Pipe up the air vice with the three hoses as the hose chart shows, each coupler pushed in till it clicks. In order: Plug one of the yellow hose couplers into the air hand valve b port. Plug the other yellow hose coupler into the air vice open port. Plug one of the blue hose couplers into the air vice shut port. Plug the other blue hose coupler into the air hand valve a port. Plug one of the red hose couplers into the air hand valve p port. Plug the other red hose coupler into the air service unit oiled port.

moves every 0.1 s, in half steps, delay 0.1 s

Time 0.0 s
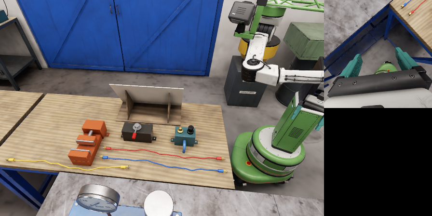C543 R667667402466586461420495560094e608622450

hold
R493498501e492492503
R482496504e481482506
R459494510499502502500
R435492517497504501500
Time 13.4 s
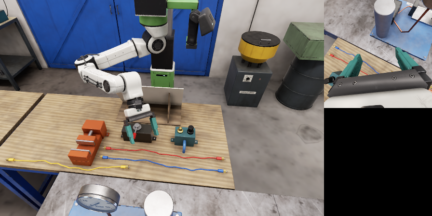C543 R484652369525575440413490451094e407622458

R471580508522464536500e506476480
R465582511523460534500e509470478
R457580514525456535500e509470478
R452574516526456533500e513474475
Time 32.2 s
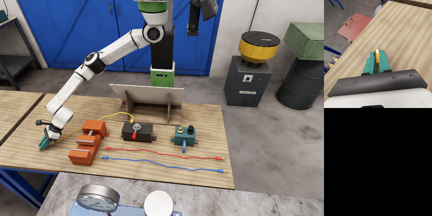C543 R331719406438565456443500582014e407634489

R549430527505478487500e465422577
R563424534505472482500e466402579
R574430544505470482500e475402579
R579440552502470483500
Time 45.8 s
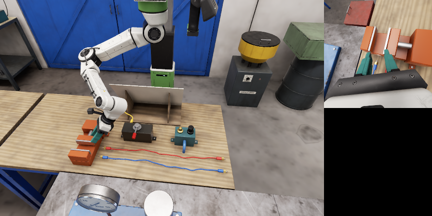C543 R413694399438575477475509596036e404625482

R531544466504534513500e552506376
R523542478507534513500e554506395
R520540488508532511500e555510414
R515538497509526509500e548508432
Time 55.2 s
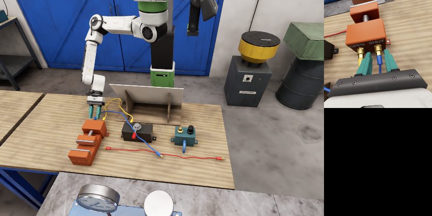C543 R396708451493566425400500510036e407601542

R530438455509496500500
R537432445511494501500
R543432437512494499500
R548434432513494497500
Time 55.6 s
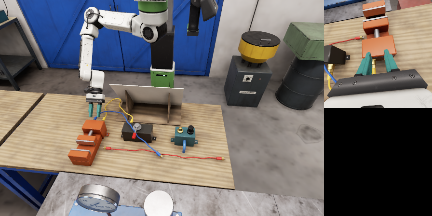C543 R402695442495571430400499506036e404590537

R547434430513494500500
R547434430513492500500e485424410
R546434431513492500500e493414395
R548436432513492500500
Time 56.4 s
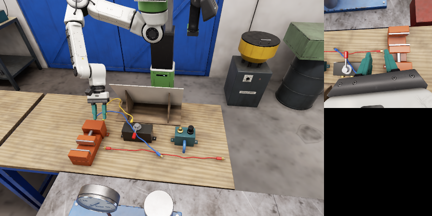C543 R424672414502584446400498494036e402561499

R571518480521474508500e495530444
R575528484521472506500e492548444
R576530487523472507500e491558442
R576530487522472509500e499560432
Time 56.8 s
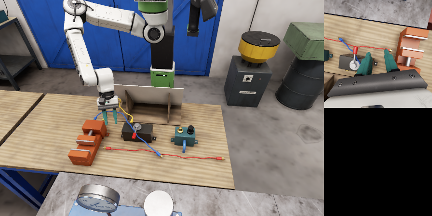C543 R439676410507592461403496474036e401566486

R576532487522472509500e509546417
R575532489523472507500
R573530488523472507500
R573530488522472509500
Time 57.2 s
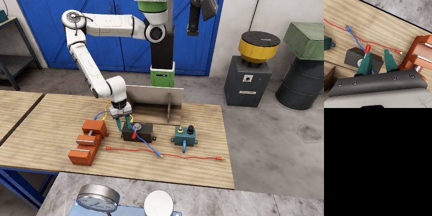C543 R455683407507597479411497454036e403576469

R574532486521472511500
R573536484520472510500
R571542480519470512500
R569548479518470514500
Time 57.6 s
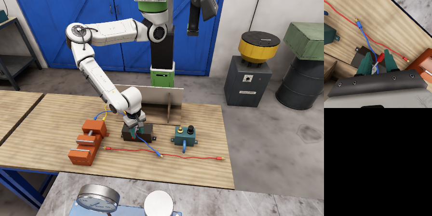C543 R471690404502600495423499436036e413582447

R570552477515470514500
R565552477512470515500
R560548479512470515500
R555540481512474517500
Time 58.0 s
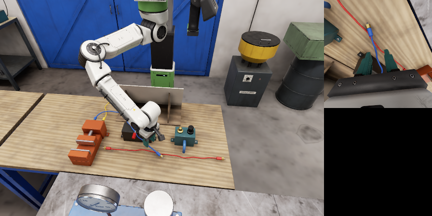C543 R483700400493600505437499422036e430591428

R543534486510478516500
R531530491507482513500
R519522494505490507500
R511516496503496504500
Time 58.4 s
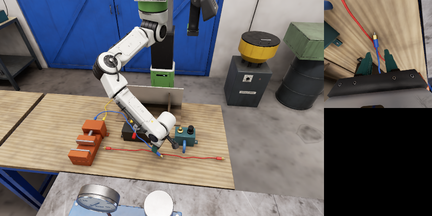C543 R494709397480597511452500412036e446599417

R503508499
hold
hold
R500504500502500505500
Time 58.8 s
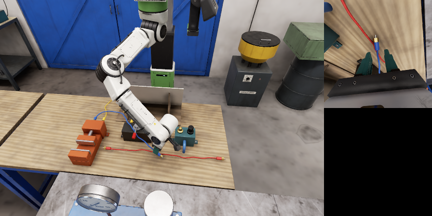C543 R494710396479597512453500412036e449601416

R500508500505502512500e519524494
R501516503511504519500e531540491
R499522502514504525500e553542484
R501526503515504528500e562540484
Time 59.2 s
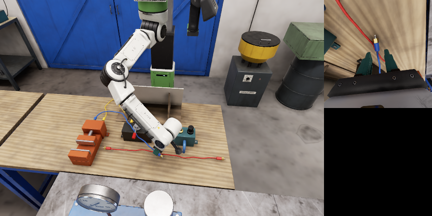C543 R494713396469594517451500413036e452605415

R501526503512504524500e554546491
R499526502510504516500e537544498
R499526502504502509464e524536501
R499520502e510524503
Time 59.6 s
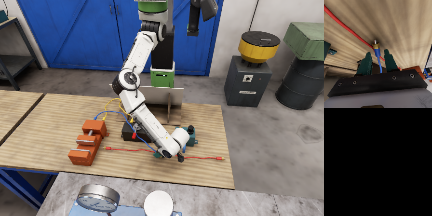C543 R494719397457586527449501414036e463615412

R502512501
hold
R500502500
hold
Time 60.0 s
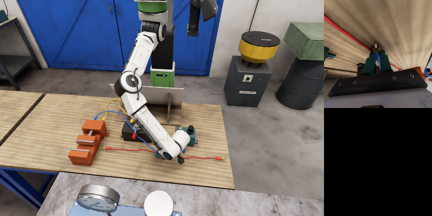C543 R494721397456586526449500414017e465618413

hold
R500500500
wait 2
R498490499
R492480498500502500500
R475470492499508497500
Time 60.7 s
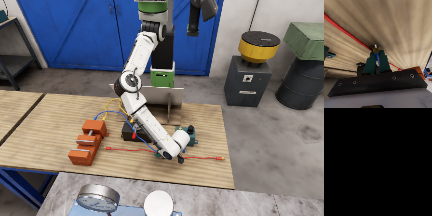C543 R494720397456586526449500414014e465617413

R456464484497514496500
R433464477496520494500
R418468472495526493500
R405474474493528492500
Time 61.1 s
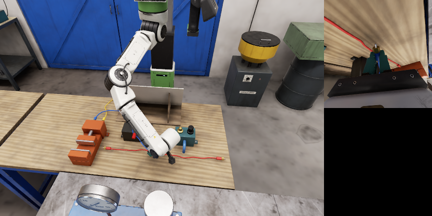C543 R483713393462588529439500421014e455612415

R401476483493528492500
R400476498492528494500
R402472513492528494500
R404472530492528494500
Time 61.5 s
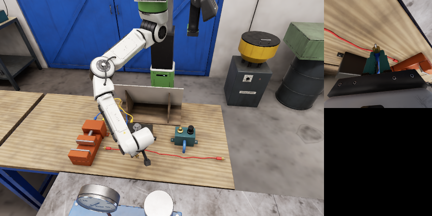C543 R465708390472591531426500433014e437607423

R408472539492526494500
R425470554494526495500
R447468565491528495500
R472466582491528495500
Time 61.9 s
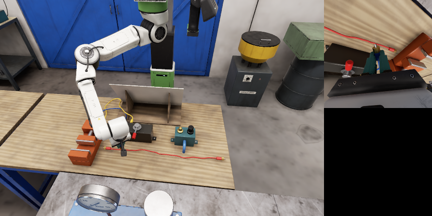C543 R446702398482594530414500449014e420600438

R491466592491528495500
R505466601491528495500
R513466603491528495500e453466593
R523472599493528496500e465476581
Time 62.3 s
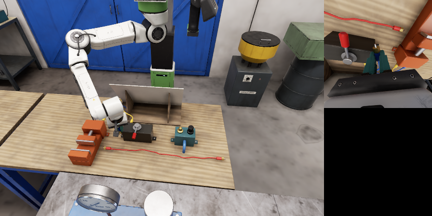C543 R443694420492597524404499471014e407591456

R537482591492528498500e476484564
R554496579494526499500
R568508568494524499500
R574532562494524499500
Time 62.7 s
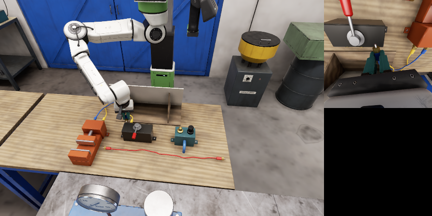C543 R452692438497598519400499490014e401587470

R568546555491522500500
R552560547489520499500
R537568537489516499500
R521564524491512500500
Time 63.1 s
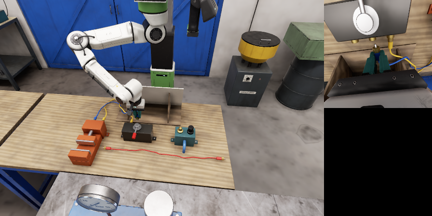C543 R465703449500599512400500506014e401598470

R512554515
R504538506497502501500
R501524503
hold
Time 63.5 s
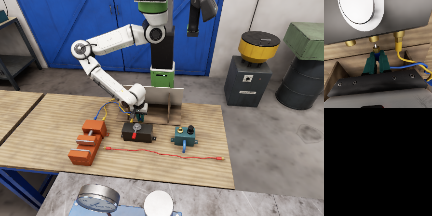C543 R467713452501600509400500510014e402610472

hold
hold
R499500497
R499500493
R498500490
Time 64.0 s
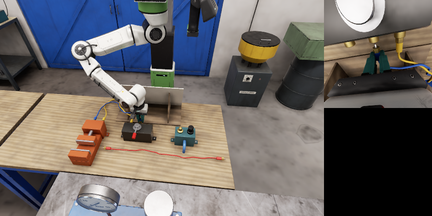C543 R467714452501600509400500510014e402611472

R499500488
R498498486
R497498480
R498500474498502499500
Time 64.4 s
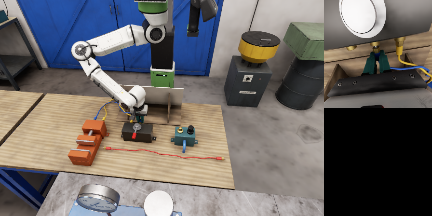C543 R467714450501600510400500510014e402610471

R496500469
R495500466
hold
R497500485
